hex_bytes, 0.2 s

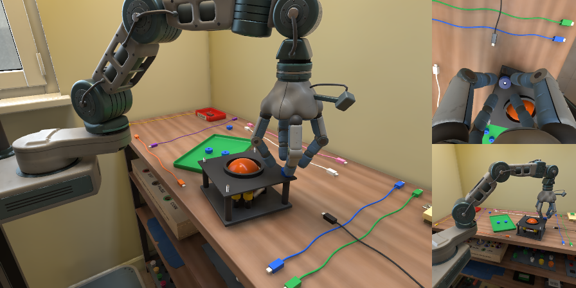R 134 234 468, 0 100 0, -100 0 7, 41, tips 0 -30 157, 30 0 158, 0 30 157, -30 0 157. Base. Camera 345, -1 38 92, 100 3 0

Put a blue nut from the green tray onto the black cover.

6D889078480680156EBEA800800800800800800800800800800800800800800800
